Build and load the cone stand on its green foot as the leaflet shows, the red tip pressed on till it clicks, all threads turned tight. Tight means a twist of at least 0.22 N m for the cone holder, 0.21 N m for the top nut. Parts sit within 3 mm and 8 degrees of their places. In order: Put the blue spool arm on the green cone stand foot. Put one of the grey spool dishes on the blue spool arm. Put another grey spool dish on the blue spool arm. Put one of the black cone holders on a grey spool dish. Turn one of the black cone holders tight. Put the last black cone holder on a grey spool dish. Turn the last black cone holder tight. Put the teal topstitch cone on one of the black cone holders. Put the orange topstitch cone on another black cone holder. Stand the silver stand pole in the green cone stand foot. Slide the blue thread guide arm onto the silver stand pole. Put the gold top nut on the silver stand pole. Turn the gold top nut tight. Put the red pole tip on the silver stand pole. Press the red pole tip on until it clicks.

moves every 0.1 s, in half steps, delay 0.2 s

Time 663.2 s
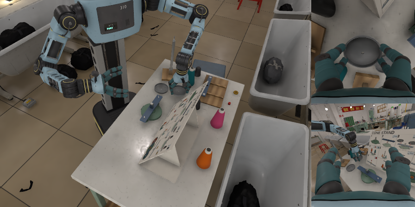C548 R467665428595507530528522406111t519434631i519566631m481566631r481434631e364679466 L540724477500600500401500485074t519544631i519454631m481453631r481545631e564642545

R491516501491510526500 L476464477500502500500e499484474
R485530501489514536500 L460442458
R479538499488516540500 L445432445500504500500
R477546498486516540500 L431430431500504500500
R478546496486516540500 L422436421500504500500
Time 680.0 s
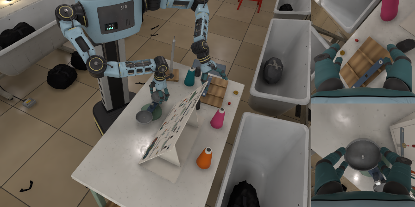C548 R511723462500600500555500416075t519454631i519546631m481546631r481454631e435663450 L590705474548576457413536467106t519561631i519439631m481439631r481561631e565631567

Ri501464494m501464494r501535495
Ri501464494m501464494r501535495
Ri501464494m501464494r501535495
Rt499512500i501481499m501481499r501518499 L503498510499496502500t500488500i500512500m500512500r500488500
R497498501t500501500i500501500m500501500r500501500 L511500527502490507500
Rt500498500i500502500m500502500r500498500 L521502554502482511500t500488500i500511500m500511500r500489500
Rt500496500i500504500m500504500r500496500 L529504580500476511500t500488500i500511500m500510500r500490500
R497486501t500490500i500509500m500509500r500490500 L527506603497470509500t500488500i500511500m500511500r500489500
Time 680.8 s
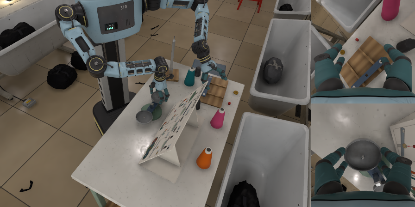C548 R510723462500600500555500416078t519453631i519548631m481548631r481453631e435663450 L591705476548577459413535464086t519550631i519449631m481449631r481551632e565631570

R497464501t500485500i500514500m500514500r500485500 L518508617495468509500t500488500i500511500m500511500r500489500
R496438499498502499500t500490500i500511500m500510500r500490500 L501510621492466512500t500495500i500510500m500511500r500490500
R493416495495506496500i500505500 L487508621490466516500t500496500i500504500m500504500r500496500
R482416485489512490500i500501500 L474506614492468523500i500504500m500504500r500496500
R470430472483520483500 L466500602496470528500t500495499i500506499m500506499r500494499e449490577
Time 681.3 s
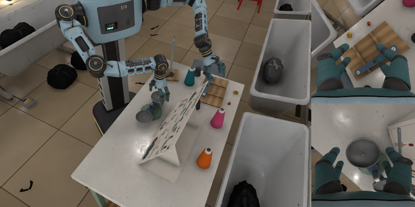C548 R510715462501600499554499416107t519438631i519561631m481561631r481439631e434660448 L595707501549580467422525443055t519535631i519464632m481464632r481537632e559629587

R456454457478524477500t499501500 L460496590503472533500t500499500i500502500m500502500r500497500e456494563
R446474443478526473500 L457492574508476537500t500501500r500499500e464498547
R439488434480526472500 L457490561514480539500i500499500m500499500
R434496428482528472500 L457490548516482540500
R430498422484530473500e394502469 L460492541519484541500
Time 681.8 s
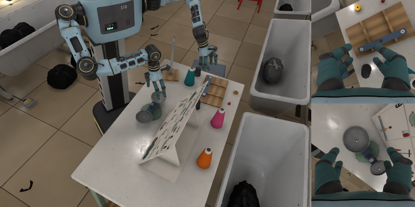C548 R504705454514598485540481410106t518439631i519561631m481561631r481439631e421660440 L588707518538589475430510429051t519533631i519467631m481466631r481533631e550628601

R428500417486530474500 L460494535521486542500
R425500414490532475500 L463502527522486540500
R423502413491532478500 L465516521523486538500
R421502410495534479500 L473530516520488533500
R420502408497534480500 L482546508515492522500
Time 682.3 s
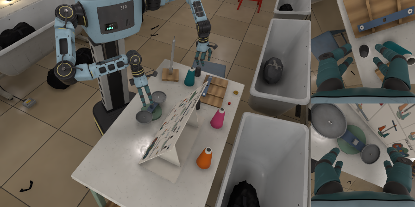C548 R489704437528592471515466407105t518439631i519561631m481561631r481439631e398661435 L580707527513599491437501422052t519534631i519466631m481466631r481534631e550627600

R420500408497534480500e401480505 L492544506
R418500407498534480500e406472507 L495530502502498505500
R418500407498536482500
R417498405500536483500
R417500405497534484500
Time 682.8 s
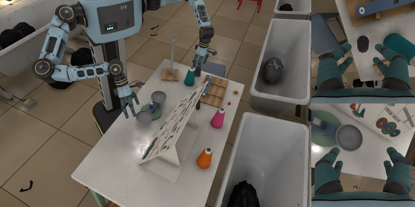C548 R472705416533586461483464408105t518439631i519561631m481561631r481439631e377657436 L577715529500600500441500419052t519534631i519466631m481466631r481534631e554628595

R418500403496534486500
R420500408493534489500
R425500412493534491500
R434500423491532490500
R446500438489530488500
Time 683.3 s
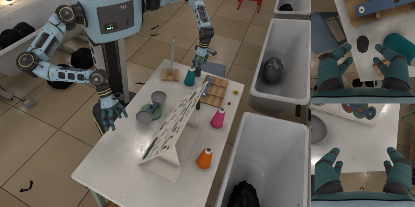C548 R455705396530582451458465416105t518439631i519561631m481561631r481439631e364652440 L576714529500600500441500419052t519534631i519466631m481466631r481534631e554628595

R463500461491524488500
R480498480
R490498492497506497500
hold
hold
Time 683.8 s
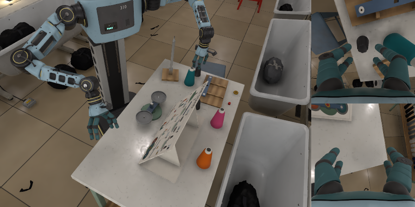C548 R448705387527577443444464425105t518439631i519561631m481561631r481439631e360651442 L576714529500600500441500419052t519534631i519466631m481466631r481534631e554628595

R499500502
hold
hold
R499500502
L499498502
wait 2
L500514500
L500530500
L499548502
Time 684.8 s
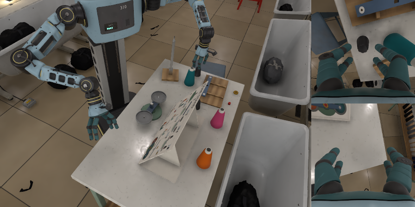C548 R448705387527577442444464426105t518439631i519561631m481561631r481439631e360651442 L577714529500600500441500419052t519534631i519466631m481466631r481534631e554628595

L501556504
L499556502
L499552502
L499542502
L497530501
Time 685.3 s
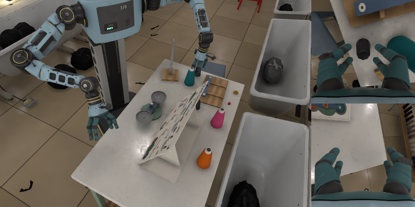C548 R448705387527577442444464426105t518439631i519561631m481561631r481439631e360651442 L577726529500600500441500419052t519534631i519466631m481466631r481534631e557629590

hold
L497506501
hold
hold
hold
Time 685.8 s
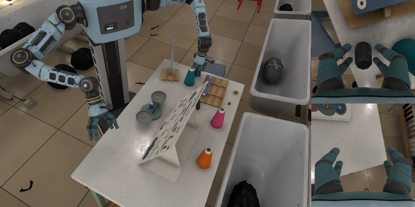C548 R448705387527577442444464426105t518439631i519561631m481561631r481439631e360651442 L577730529500600500441500419052t519534631i519466631m481466631r481534631e558630588

Lt500495500i500505500m500505500r500495500
hold
Lt500495500i500505500m500505500r500495500
Lt500495500i500505500m500505500r500495500
Lt500495500i500505500m500505500r500494500
Lt500495500i500505500m500505500r500494500
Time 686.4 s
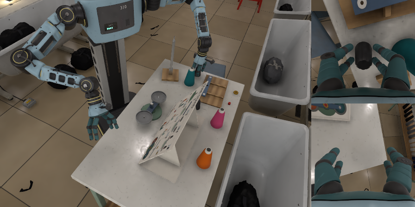C548 R448705387527577442444464426105t518439631i519561631m481561631r481439631e360651442 L577730529500600500441500419040t519528631i519472631m481471631r481528631e558630588

Lt500495500i500505500m500505500r500494500
Lt500495500i500505500m500506500r500494500
Lt500495500i500505500m500505500r500494500
Lt500495500i500505500m500505500r500494500
Lt500495500i500505500m500505500r500494500
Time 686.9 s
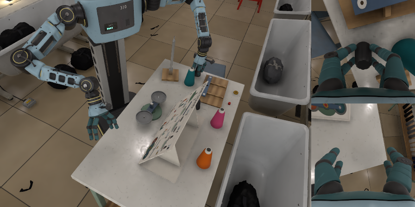C548 R448705387527577442444464426105t518439631i519561631m481561631r481439631e360651442 L577730529500600500441500419024t519519631i519479631m481479631r481519632e558630588

Lt500499500i500503499m500503499r500496499
Lt500496498i500509497m500509497r500490496
Lt500492496i500516494m500515494r500485493
L498492499t500490496i500517493m500517493r500483493
L498478499m500516494
L498458499
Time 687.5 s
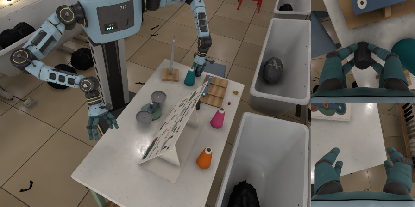C548 R448705387527577442444464426105t518439631i519561631m481561631r481439631e360651442 L577730529500600500441500419019t519516630i519482631m481482631r481516631e558630588

L497442501
L499444504
L499462502
hold
hold
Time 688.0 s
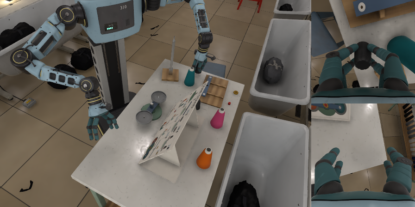C548 R448705387527577442444464426105t518439631i519561631m481561631r481439631e360651442 L577721529500600499441500419018t519516630i519482631m481482631r481516631e556628593

hold
hold
L487478495501508498500
L472458488501516498500
L455432478500524500500
